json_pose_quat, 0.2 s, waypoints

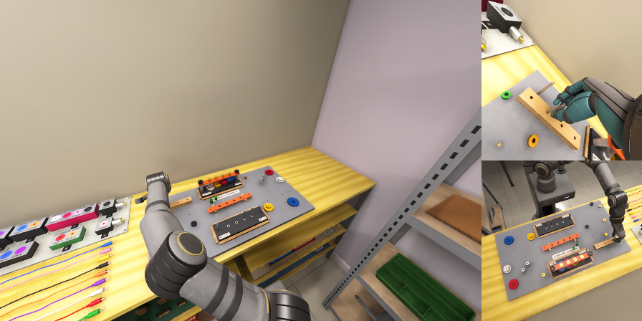R 621 217 73, 0 0 -100, 100 2 0, 7, tips 13 30 105, 20 50 106, 6 49 106. Base. Camera 20 122 624, 76 -35 -55, -42 -91 0
{"arm": {"position": [0.621, 0.217, 0.073], "rotation": [0.001, 0.700, 0.714, -0.001], "gripper": 0.007, "thumb": [0.013, 0.030, 0.105], "index": [0.020, 0.050, 0.106], "middle": [0.006, 0.049, 0.106]}, "base": [0.000, 0.000, 0.000]}

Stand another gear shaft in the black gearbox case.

{"arm": {"position": [0.621, 0.217, 0.074], "gripper": 0.000, "thumb": [0.013, 0.035, 0.105], "index": [0.020, 0.045, 0.106], "middle": [0.006, 0.043, 0.106]}, "base": [0.000, 0.000, -0.001]}
